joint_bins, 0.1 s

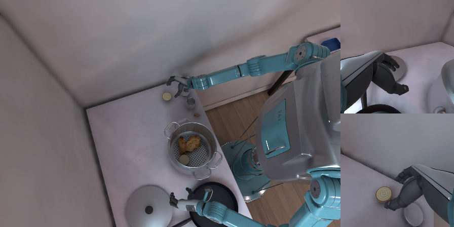R joints 20 25 -30 70 -10 -43 108, 554 -317 78, 46 29 -84, 54 -84 0, 72, tips 15 3 124, 21 90 125, 4 91 126. L joints 3 35 -21 95 24 -33 64, 475 250 131, 27 -56 -78, -90 -43 0, 59, tips 15 -10 124, 21 -84 125, 4 -84 125. Torso joints 480. Base. Camera 513 338 1380, 3 -36 -93, -100 -8 0

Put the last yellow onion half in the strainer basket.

134 119 129 107 117 141 135 193 128 128 128 128 128 128 128 128 128 127 128 128 129 127 128 128 156 128 128 128 128 128 128 128 128 128 128 128 128 128
